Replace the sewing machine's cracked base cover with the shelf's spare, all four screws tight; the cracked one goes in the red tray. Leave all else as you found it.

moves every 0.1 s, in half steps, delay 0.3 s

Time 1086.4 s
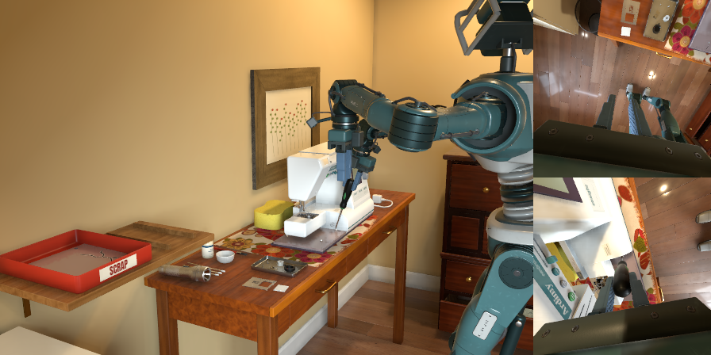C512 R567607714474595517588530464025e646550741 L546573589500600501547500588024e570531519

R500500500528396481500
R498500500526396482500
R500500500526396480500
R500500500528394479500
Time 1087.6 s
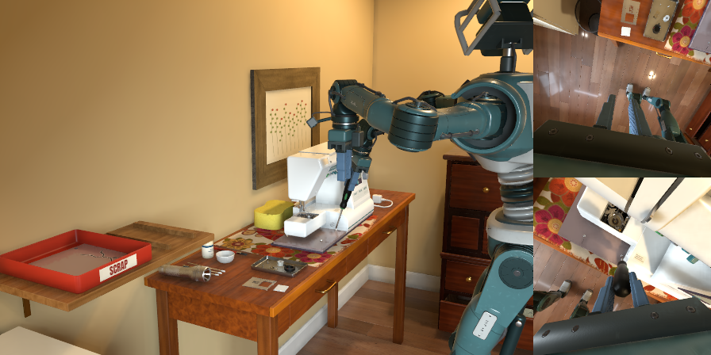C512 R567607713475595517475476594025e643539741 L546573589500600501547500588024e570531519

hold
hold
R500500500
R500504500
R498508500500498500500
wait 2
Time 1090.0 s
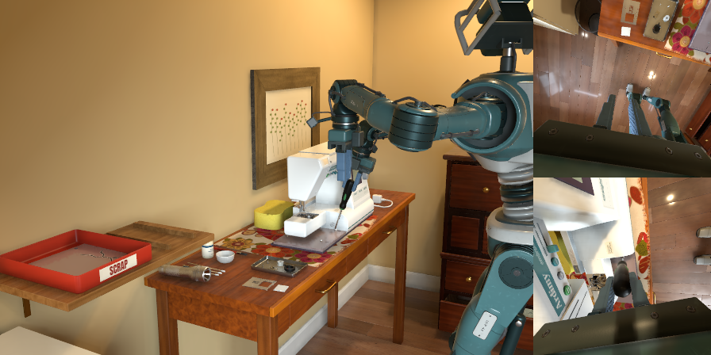C512 R567608714474595518581532451025e646553740 L546573589500600501547500588024e570531519

R500502496470604519500
R502502496470604519500
R500502496470604519500
R500502496470604519500
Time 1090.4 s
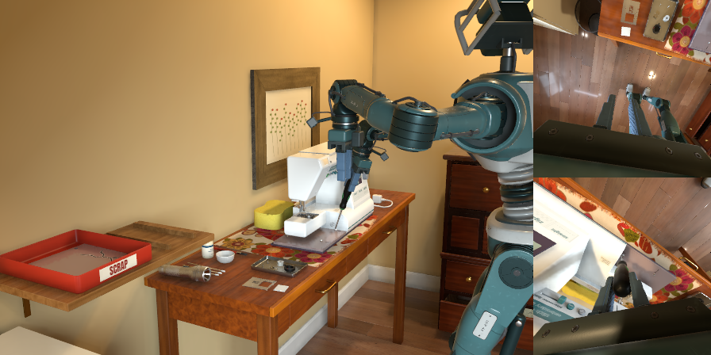C512 R567608714474595519506521402025e647560738 L546573589500600501547500588024e570531519

R500502496470602519500
R500502498468602519500
R500500496468604519500
R500502496470604519500
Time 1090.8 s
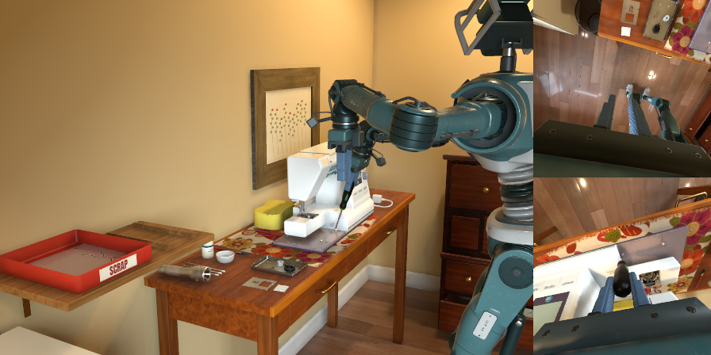C512 R567608714474595519433497426025e648567735 L546573589500600501547500588024e570531519

R498502496470604519500
R498502496470604519500
R498502498470604521500
R500500498472596519500
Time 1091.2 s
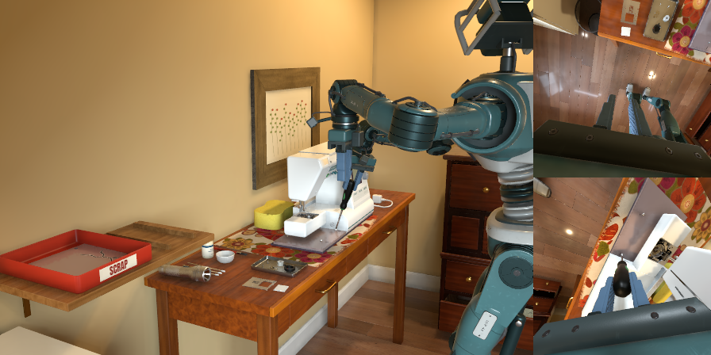C512 R567608714475595519403475497025e648574731 L546573589500600501547500588024e570531519

R500496498481560512500
R500492496494514503500
R498492498509458493500
R498496500521416486500
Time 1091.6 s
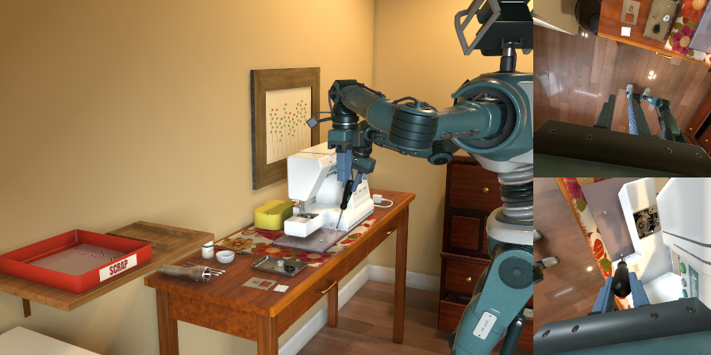C512 R567608714475595518432469566025e648580726 L546573589500600501547500588024e570531519

R500500502526398482500
R500500502526396482500
R500498502526396482500
R502498500526394482500
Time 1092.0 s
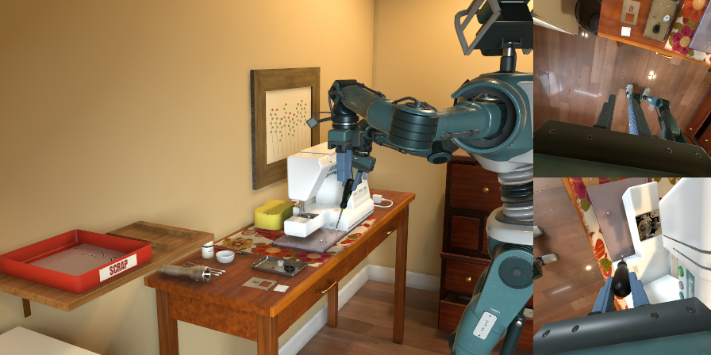C512 R567607713475595517414470542025e648577729 L546573589500600501547500588024e570531519

R502500500526394482500
R500500500527396484500
R500498502527396484500
R500498500526396482500
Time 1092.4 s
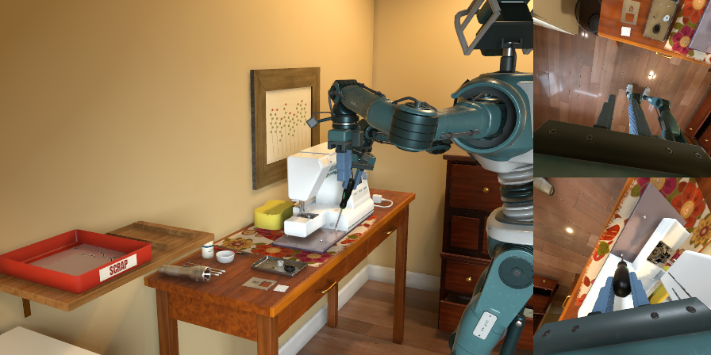C512 R567607713475595517413485453025e648567735 L546573589500600501547500588024e570531519

R500500500526396482500
R500500500528394481500
R500498502528394481500
R500498500526396482500
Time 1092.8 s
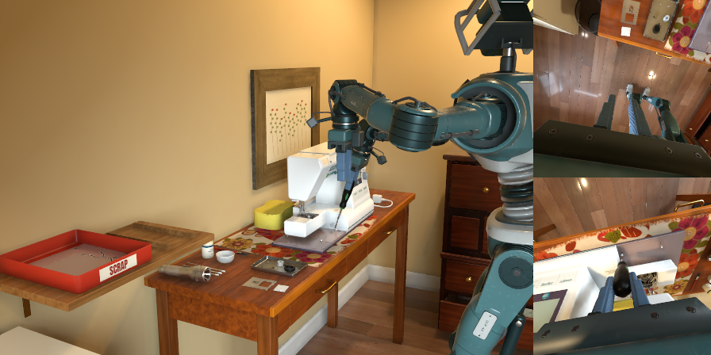C512 R567607714474595517462506408025e648562737 L546573589500600501547500588024e570531519

R500500502526396482500
R498500500526396482500
R498498500526396482500
R500498500528396481500
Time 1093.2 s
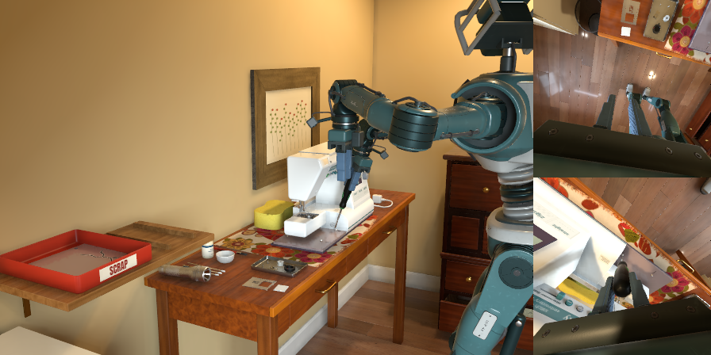C512 R567607714474595517549528417025e647555740 L546573589500600501547500588024e570531519

R500498500528396481500
R500500500526394482500
R500500500526394482500
R500500500526396482500
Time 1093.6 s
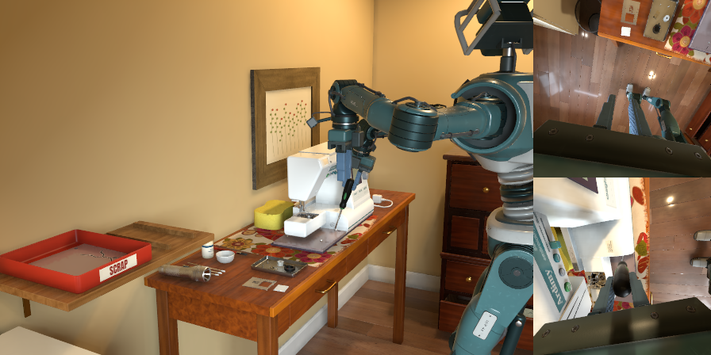C512 R567607714474595517594528484025e646550741 L546573589500600501547500588024e570531519

R500498500528396479500
R500498500528396479500
R500500498528396481500
R500500498526394482500
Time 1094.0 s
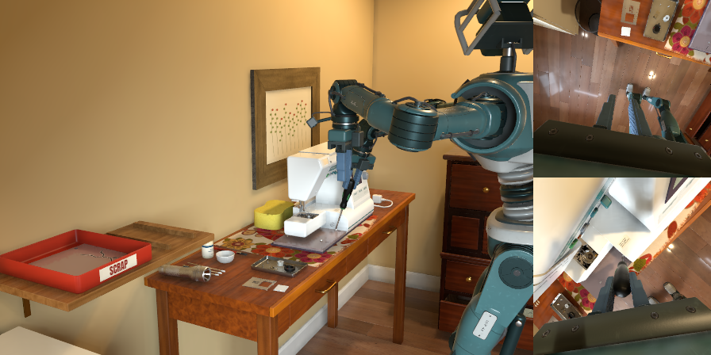C512 R567607714474595517579511561025e645545742 L546573589500600501547500588024e570531519

R500500500526394482500
R498500500527402484500
R500504500517440488500
R498506500506480495500
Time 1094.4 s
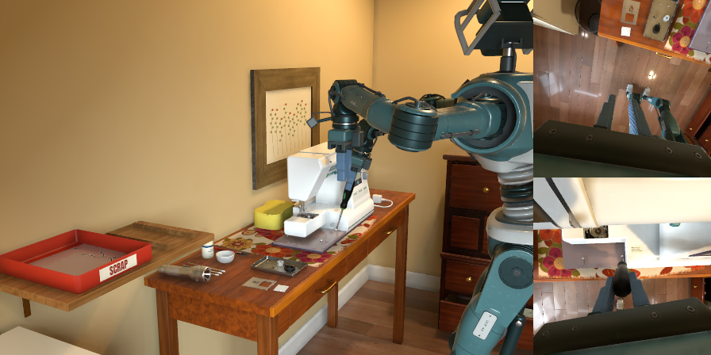C512 R567607713475595517512486598025e644540742 L546573589500600501547500588024e570531519

R500506502
R500506502
hold
hold
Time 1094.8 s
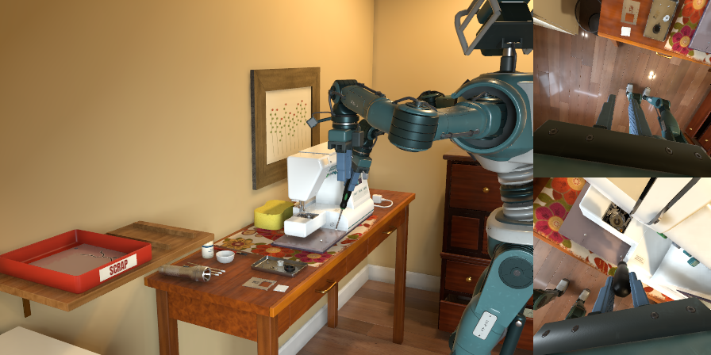C512 R566607713474595517475476594025e643539741 L546573589500600501547500588024e570531519

R500500500
R500496500
R502494500
R502496500500500500500
R502498500
hold
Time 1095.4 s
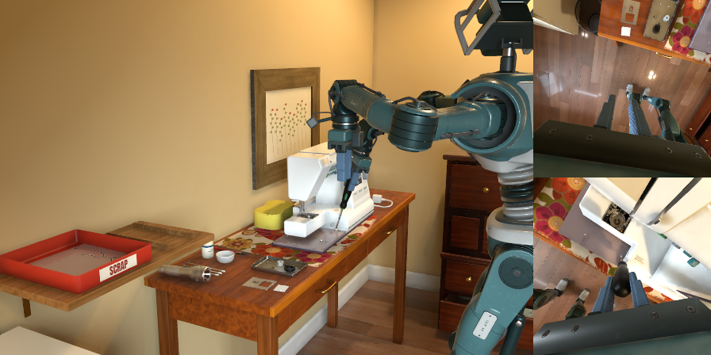C512 R567607713475595517475476594025e643539741 L546573589500600500547500588024e570531519

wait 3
R498500500
R498504500
R498508500
hold
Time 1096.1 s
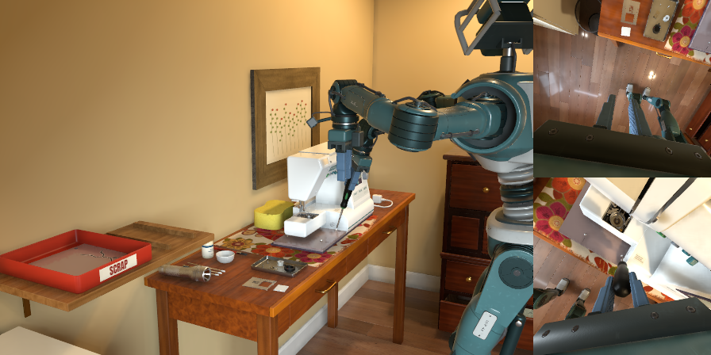C512 R567607713475595517475476594025e643539742 L546573589500600501547500588024e570531519

hold
hold
R500504500489542507500e500504500
R500506500475586516500
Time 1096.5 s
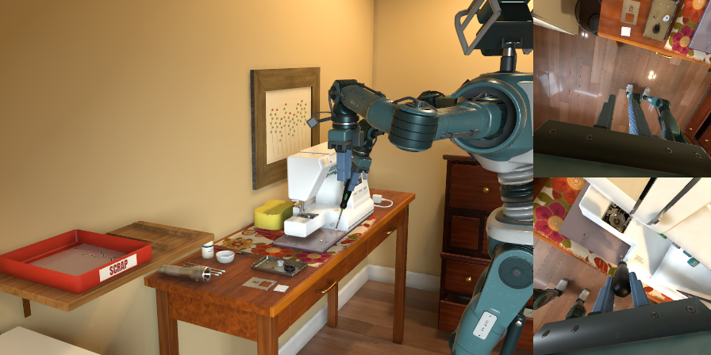C512 R567607714475595517475476594025e643539741 L546573589500600501547500588024e570531519

R500506500472604519500
R500506500470606519500
R500506500470606519500
R500506498470604521500
